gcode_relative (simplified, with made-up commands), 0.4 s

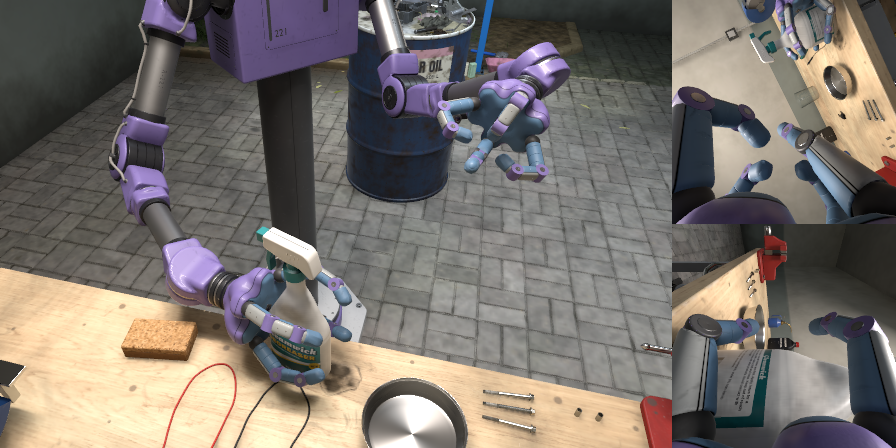R 752 -380 101, 91 42 3, 28 -65 71, 99, tips 0 -59 179, 59 0 179, 0 59 179, -59 0 179. L 738 -92 293, 31 -93 -21, -40 7 -91, 15, tips 0 0 179, 35 0 132, 0 -34 132, -34 0 132. Camera 1145 -645 712, -63 45 -64, 58 81 0

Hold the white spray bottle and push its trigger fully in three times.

T1 G91 G1 X5.1 Y2.7 Z-1.0 A0.0 B0.0 C0.0 S83.1
T1 M100 (thumb) 0.0 5.8 0.1
T1 M100 (index) -6.4 0.0 0.1
T1 M100 (middle) 0.0 -6.4 0.1
T1 M100 (ring) 6.4 0.0 0.1
T2 G91 G1 X0.1 Y0.0 Z0.0
